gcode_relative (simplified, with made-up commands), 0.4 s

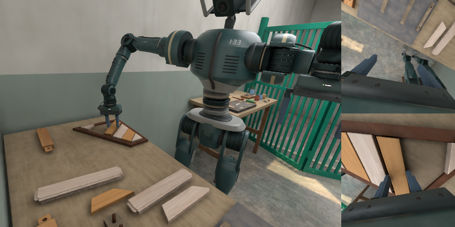R 211 -519 37, -5 8 -100, 51 -86 -9, 44. L 304 328 335, 0 0 -100, 0 -100 0, 110. Base. Camera 840 240 487, -81 -48 -35, -54 84 9

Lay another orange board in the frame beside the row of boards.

T1 G91 G1 X0.5 Y11.6 Z-1.5 A0.0 B0.0 C0.0 S58.7
